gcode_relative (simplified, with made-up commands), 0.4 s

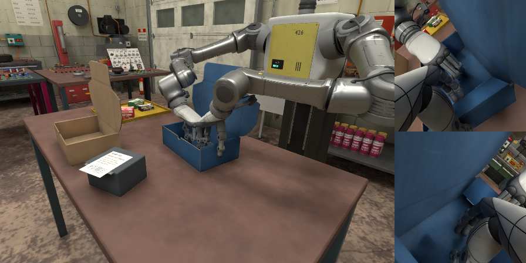R 577 -22 17, 0 1 -100, -30 95 1, 31, tips 15 27 132, 25 73 134, 7 77 134, -11 44 70. L 588 113 49, -1 13 -99, -4 99 13, 50, tips 13 -18 134, 25 -84 136, 7 -84 135, -11 -44 69. Base. Camera 989 640 383, -50 -78 -38, -84 54 1

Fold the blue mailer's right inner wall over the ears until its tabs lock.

T1 G91 G1 X0.0 Y0.0 Z0.0 A0.0 B0.0 C0.0 S38.3
T2 G91 G1 X-0.2 Y3.8 Z-3.3 A0.3 B0.0 C0.0 S27.2
T2 M100 (thumb) 0.1 -8.2 -2.0
T2 M100 (index) 0.1 4.4 -1.0
T2 M100 (middle) 0.0 5.6 -1.1
T2 M100 (ring) 0.0 0.0 -1.2
